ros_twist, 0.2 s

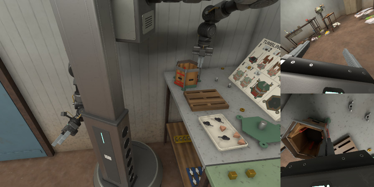R 391 -374 988, 0 2 -100, 5 -100 -2, 3. L -285 219 747, -99 -1 -14, 8 77 -63, 110. Base. Camera -580 -435 1422, 74 37 -57, 42 -91 -5

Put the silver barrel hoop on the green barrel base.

right_twist: {linear: {x: 0.002, y: -0.001, z: -0.031}, angular: {x: 0.00, y: 0.00, z: 0.00}}
right_gripper: {position: 0.000}
left_twist: {linear: {x: 0.000, y: 0.000, z: 0.000}, angular: {x: 0.00, y: 0.00, z: 0.00}}
left_gripper: {position: 0.110}
cmd_vel: {linear: {x: 0.000, y: 0.000}, angular: {z: 0.00}}
